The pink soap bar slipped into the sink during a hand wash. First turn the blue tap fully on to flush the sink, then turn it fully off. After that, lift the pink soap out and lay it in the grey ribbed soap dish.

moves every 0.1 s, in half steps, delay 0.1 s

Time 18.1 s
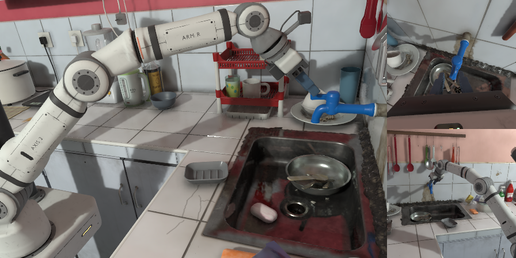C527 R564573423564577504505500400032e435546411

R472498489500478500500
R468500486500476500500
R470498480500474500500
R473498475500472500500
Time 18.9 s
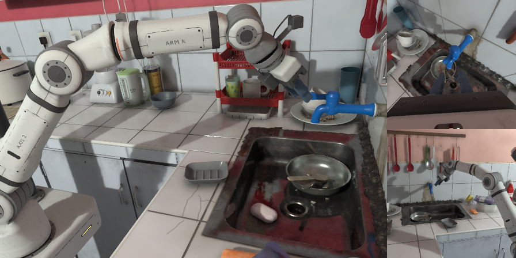C527 R555573414559576525540500408032e427538401

R500500475500484500500
R503500480
R501498488500498500500
R500500490
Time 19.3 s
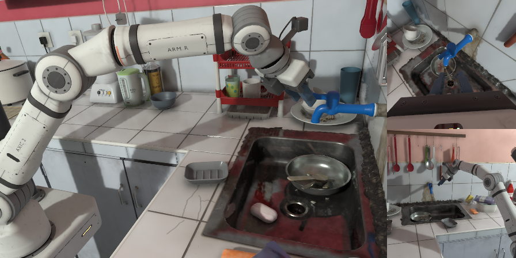C527 R555573410557576531548500412032e429539398

hold
hold
hold
R500500498
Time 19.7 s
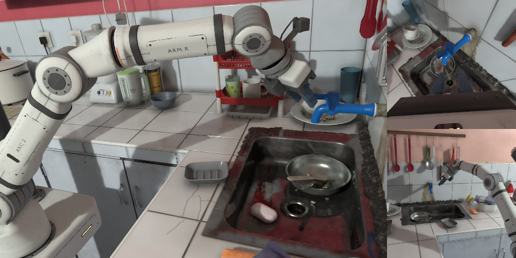C527 R555573409556576531549500413032e430540398

R501500496
R501500494
hold
R500500498
hold
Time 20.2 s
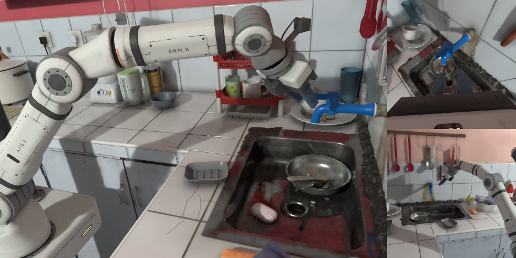C527 R555573408556576531549500413032e430540397

hold
R500498498
R501498496
R501500494
R501500496
hold
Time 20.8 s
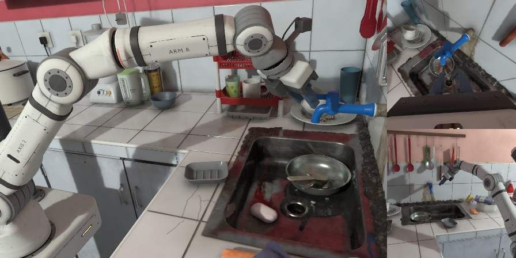C527 R556573407556576531548500413032e430540397

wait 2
R500500498
R501500496
R503500497
R503498497
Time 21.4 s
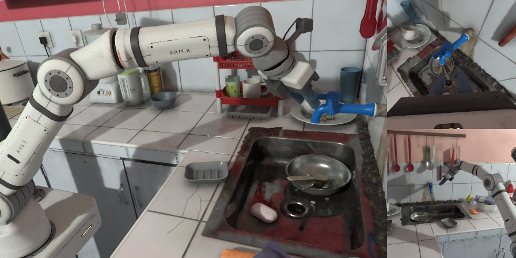C527 R556573406556576531548500413032e431541397

R500498498
hold
hold
hold
R501496513500510500500
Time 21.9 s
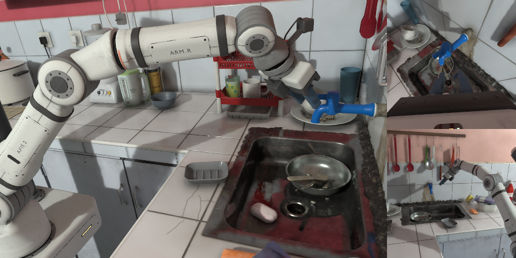C527 R556573406556576531548500413032e431541397

R503494528500524498500
R506488549501542494500
R508486560502556492500
R507484562502556492500
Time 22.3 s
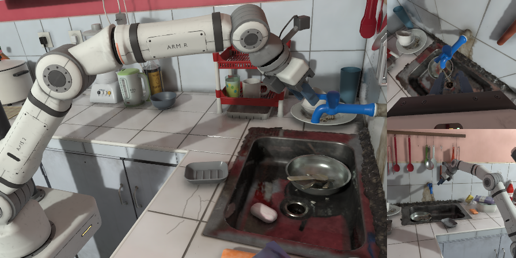C527 R557572411562576522534500406032e428538401

R505486553502548492500
R502492533501532494500
R502496519500518498500
R501498506500508500500
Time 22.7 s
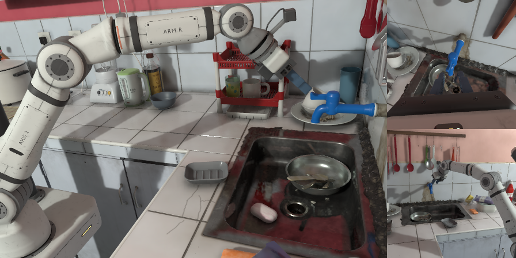C527 R558569422569572502502500400032e425536410

hold
hold
hold
R511512499
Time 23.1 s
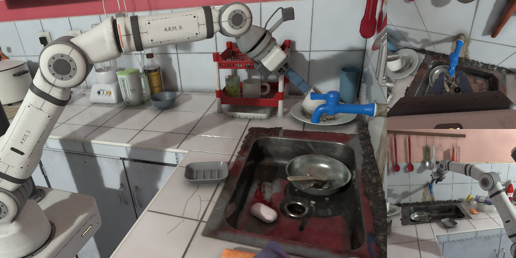C527 R558569423569572499499500400032e425536411

R521524499
R531534499
R531532499
R526526496
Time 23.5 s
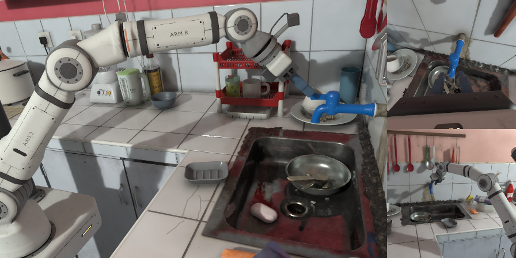C527 R562573422569572499499500400032e429539411

R516518492
R504506483500492500500
R496500474500484500500
R496498466500478500500
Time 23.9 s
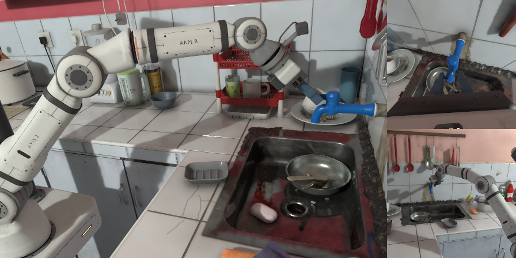C527 R565577421569572500501500400033e432542411

R500498465500476498500
R507498465500474498500
R511498466500472500500
R516498469500470500500
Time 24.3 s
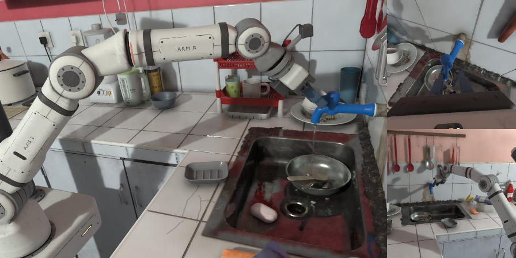C527 R565577415569572512517500401033e432542405

R520500470500472500500
R525500475500474500500
R526500480500478500500
R522500485500486498500
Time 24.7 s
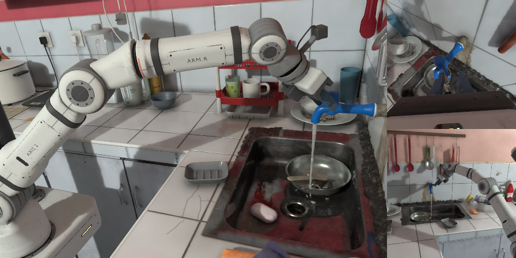C527 R568577409564572525536500407033e439549399

R515500491500492498500
R510500494
R512500495
R512500495
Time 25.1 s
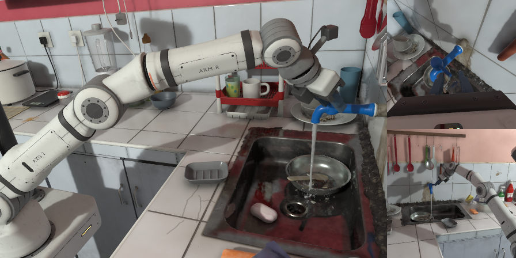C527 R571577408562572531544501410034e444557397

hold
hold
hold
hold
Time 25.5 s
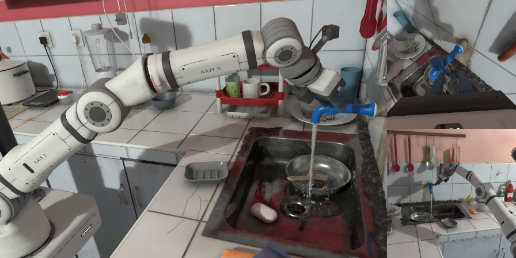C527 R571577408561572531545501411034e445558397

hold
hold
hold
hold
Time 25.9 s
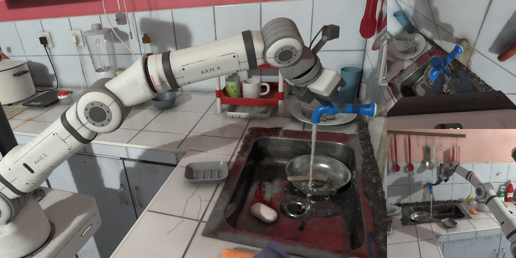C527 R571577408561572531545501411034e446558397

hold
R511500507
R510500519
R508500527
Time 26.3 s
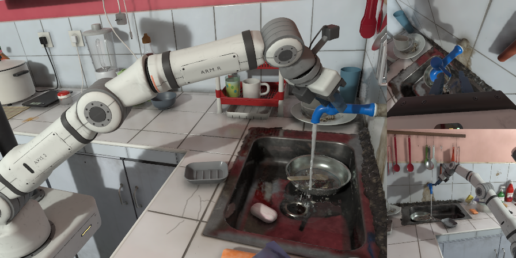C527 R571577408561572531545501411033e445558397

R501502529500506500500
R486500521500512500500
R475496519500518500500
R472498522500524500500
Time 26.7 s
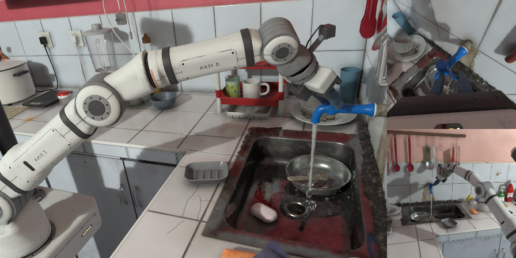C527 R571577412563572528541500409033e443554400

R472498528500526498500
R475498535500526498500
R480498538500526500500
R489498536500528500500
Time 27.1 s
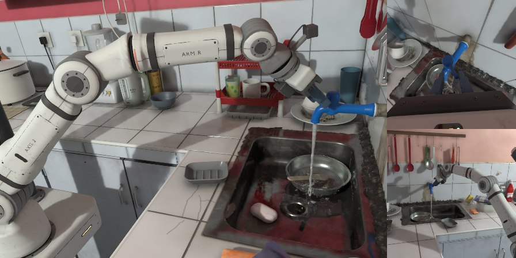C527 R566577417568572517524500403033e433543405

R495498536500528500500
R500498533500524500500
R503498530500522500500
R504498524500514500500
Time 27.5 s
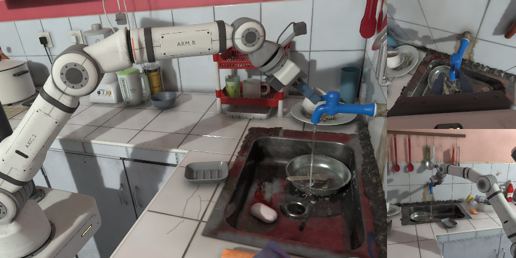C527 R564577423569572504506500400033e431541411

R503500519500506500500
R503500513
R503500511500500500500
hold
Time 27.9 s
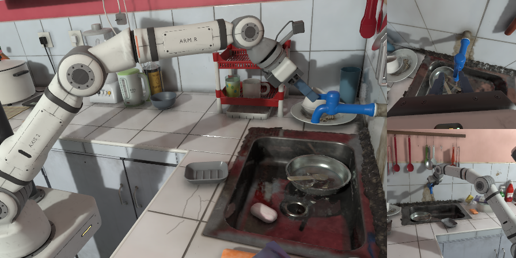C527 R565577426569572499498500400033e432543414

hold
hold
hold
hold
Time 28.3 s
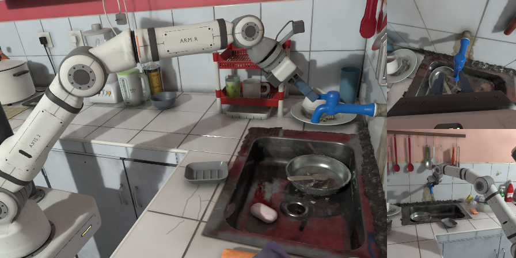C527 R565577426569572498497499400034e432543414

hold
hold
hold
hold
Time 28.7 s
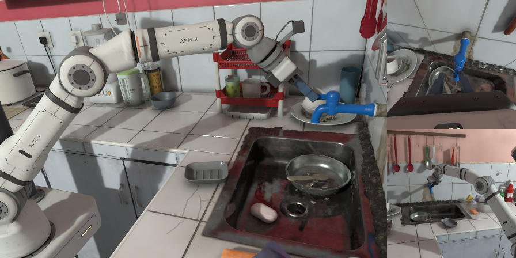C527 R565577426569572498497499400034e432543414

hold
hold
hold
hold
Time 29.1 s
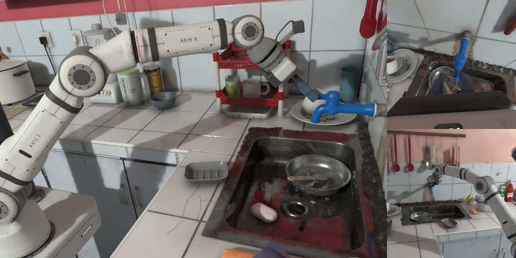C527 R565577426569572498497499400034e432543414

hold
hold
hold
hold
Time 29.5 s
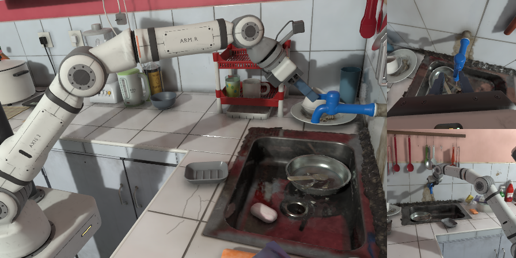C527 R565577426569572498497499400034e432543414

hold
hold
hold
R498496500
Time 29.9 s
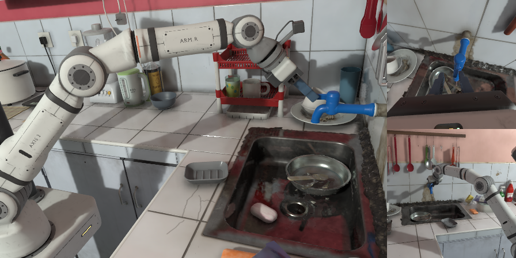C527 R565577426569572498497499400034e432543414

R490490489
R471468485
R449452483502500500504
R430474483504514507500
